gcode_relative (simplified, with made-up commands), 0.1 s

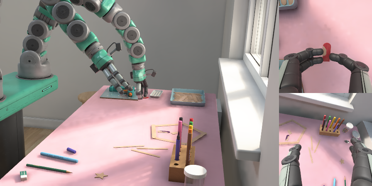R 662 -300 236, 72 -10 -69, 10 -96 24, 126, tips 0 -75 146, 12 74 147, -12 74 147. L 611 212 51, 15 8 -99, -1 -100 -8, 13, tips 0 17 129, 12 -13 130, -12 -13 130. Camera 956 -1428 545, -21 94 -27, 97 22 3

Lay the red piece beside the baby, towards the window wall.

T1 G91 G1 X-0.1 Y-0.1 Z0.0 A0.0 B0.0 C0.0 S125.9
T2 G91 G1 X13.5 Y-15.2 Z4.1 A1.1 B-2.9 C-0.5 S0.0
